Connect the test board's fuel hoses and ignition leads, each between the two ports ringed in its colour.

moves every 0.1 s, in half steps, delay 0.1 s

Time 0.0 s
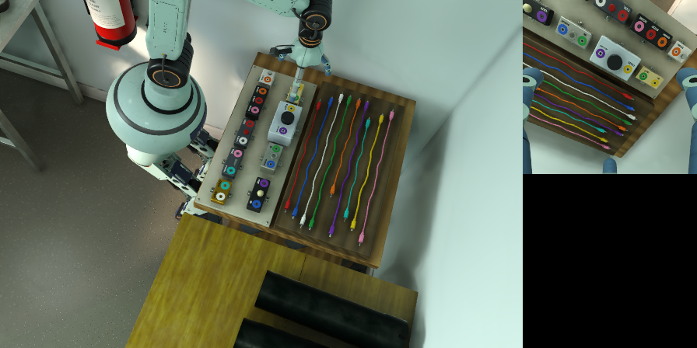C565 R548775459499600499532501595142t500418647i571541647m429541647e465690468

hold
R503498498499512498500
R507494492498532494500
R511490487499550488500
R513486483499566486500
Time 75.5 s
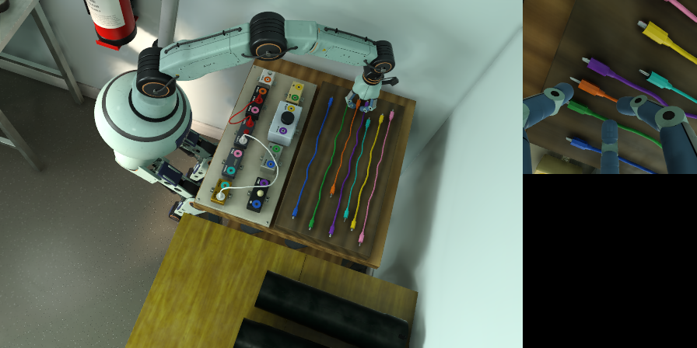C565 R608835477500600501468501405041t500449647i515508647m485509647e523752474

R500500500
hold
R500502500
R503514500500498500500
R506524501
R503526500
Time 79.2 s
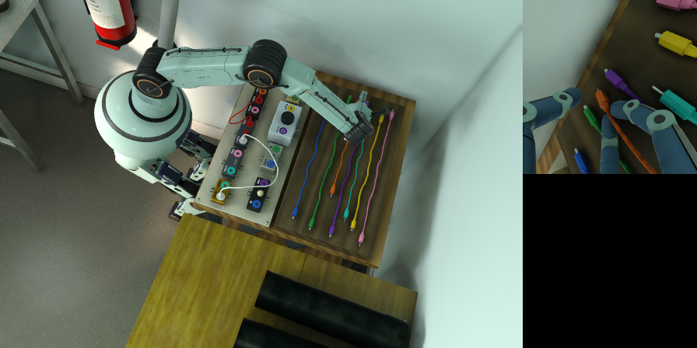C565 R608840477525561575481579442024t500460647i508505647m492505647e522756451

Rt500505500
Rt500505500
Rt500505500
Rt500506500
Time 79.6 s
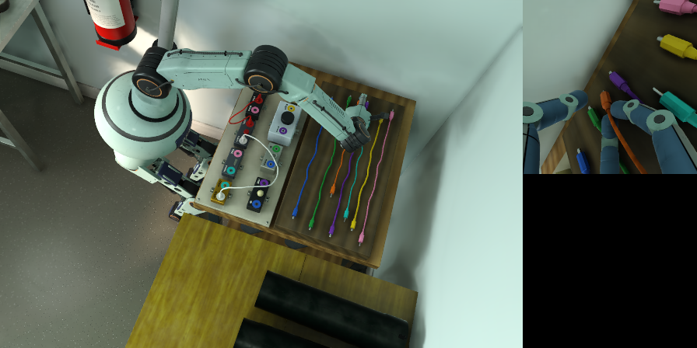C565 R608840476526556579482583447019t500466647i508505647m492505647e522758450

Rt500506500
Rt500506500
Rt500506500
Rt500506500
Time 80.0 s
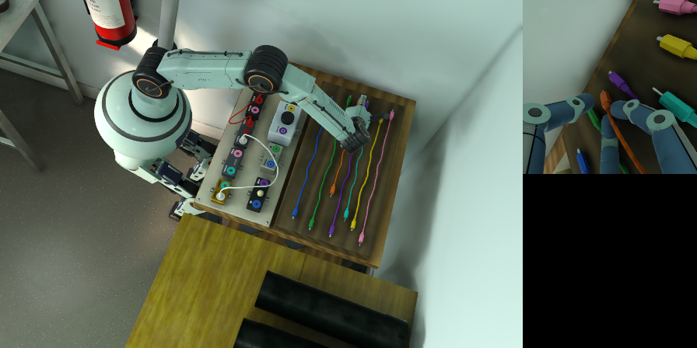C565 R608840476526556579482583447014t500474647i508505647m492505647e522758450

Rt500506500
Rt500506500
R500498500t500506500
Rt500506500
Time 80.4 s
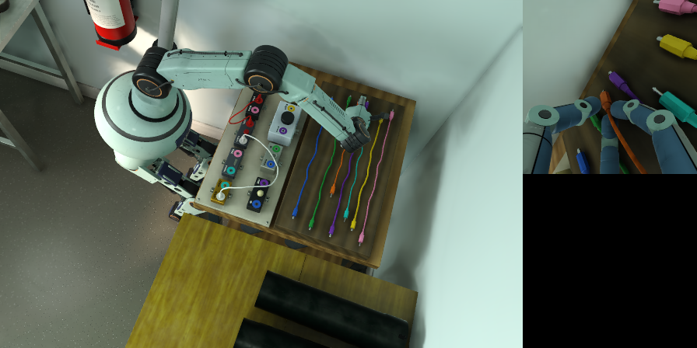C565 R608840476526556579482583447009t500481647i508505647m492505647e522758450

R500494500t500506500
R500488500t500502499i499499499m502499499
R500478500t500504498i494496497m507496497
R500470500t500502500i501500500m499500500
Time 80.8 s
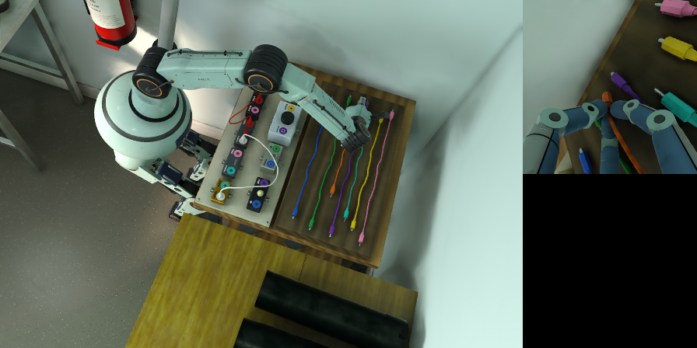C565 R608839476526556579482583447005t500488647i508505647m492505647e522757450

R500478500i501501500m499501500
Rt500501499i496499498m504499498
Rt500505497i491495495m510495495
R500500500t500506496i489494494m511493494
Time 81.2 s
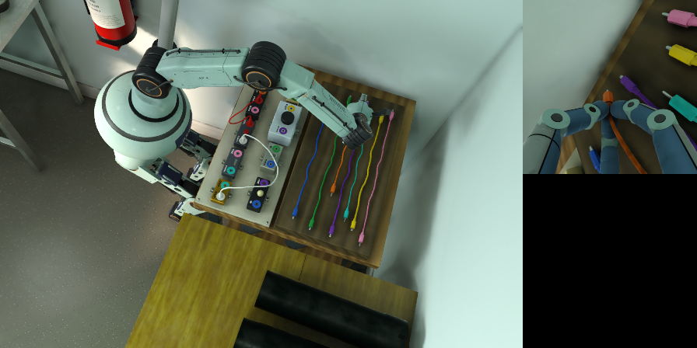C565 R608834476526556579482583447003t500490646i508504646m493504646e521755450

Rt500507496i488494493m512493493
Ri487494493m513493493
Rt500503499i492497497m507497497
hold
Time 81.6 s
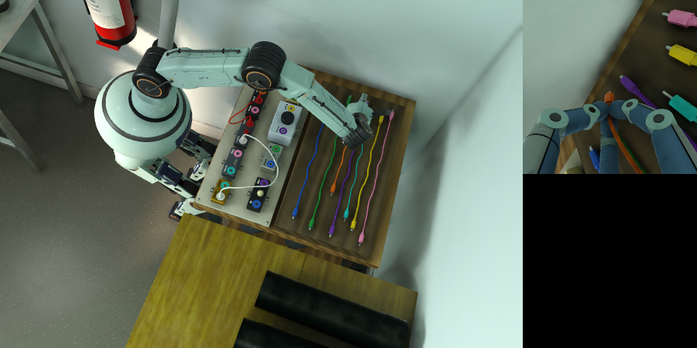C565 R608834476526556579482583447001t500490645i508503646m493503646e521755450

Rt500504498i491497496m508497496
Rt500504498i492497496m507497496
Rt500503499i493498497m506498497
R498498501t500502499i494498497m505498497
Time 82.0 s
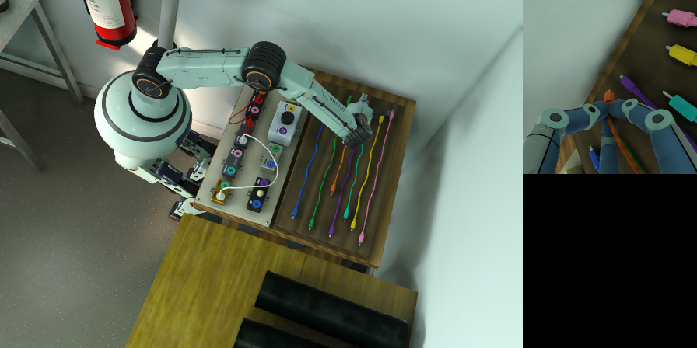C565 R608834476526556579482583447001t500490646i508503647m494503647e521755450

R485484506492498499500t500506498i490496495m509496495
R465464516479494498500t500507496i488495493m512494493
R441442528466488498500i487494493
R423430537457484499500t500507496
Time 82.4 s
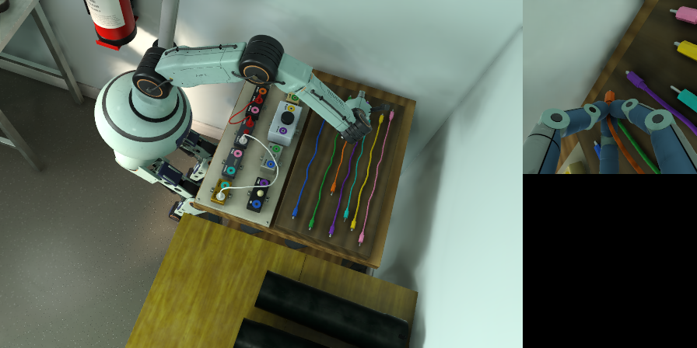C565 R605831478525561575484579441001t500490646i508503647m494503647e517748453

R411430541453482500500
R403436544451480501500
R398452547451478504500
R395468550450476507500
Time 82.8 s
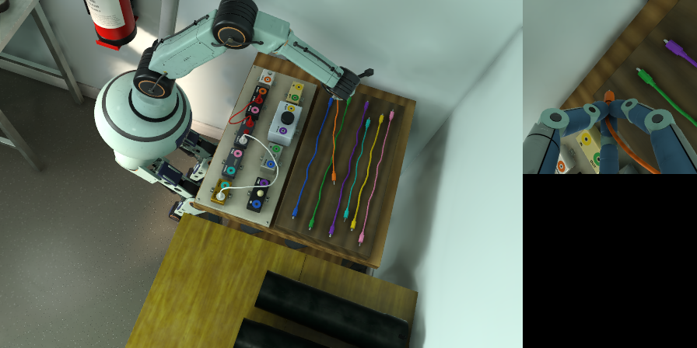C565 R586817485518583553494555417001t500490646i508503647m494502646e498725464

R391482550453476510500
R391494550455476510500
R389502552458478511500
R389508554464480512500
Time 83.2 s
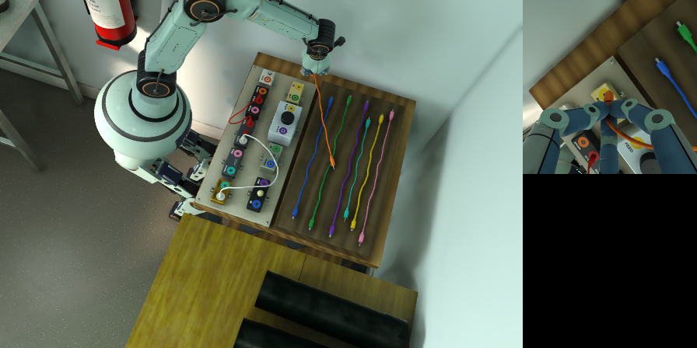C565 R562813495507597524509523403001t500490646i508503647m494502646e480714471

R393518556473484510500
R399528559483490507500
R413536551491494504500
R430544539
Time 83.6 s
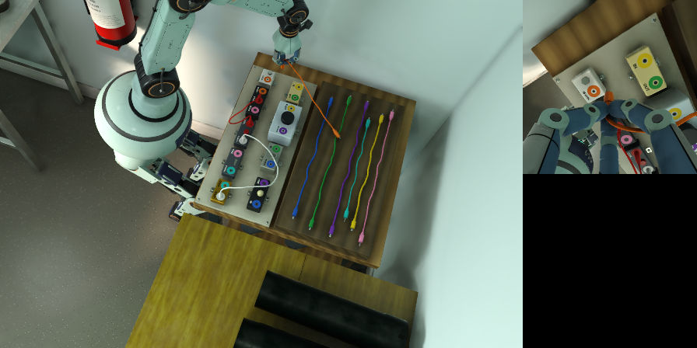C565 R539817506500600503519503402001t500490646i508503647m494502646e470710473

R459546518
R486544495
R501536484
R504526485
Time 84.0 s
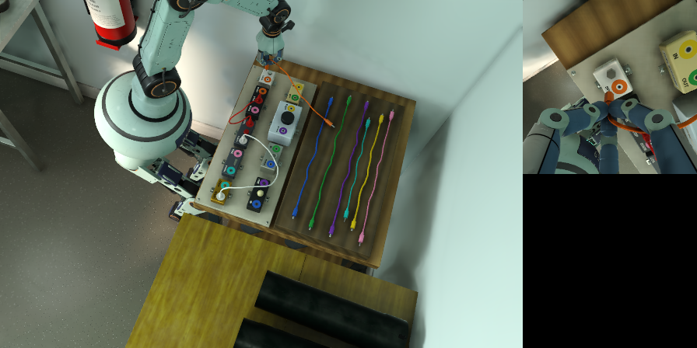C565 R529826510500600502521502402001t500490646i508503647m494502646e470710474

R505516489
R504508495
R502502499
hold
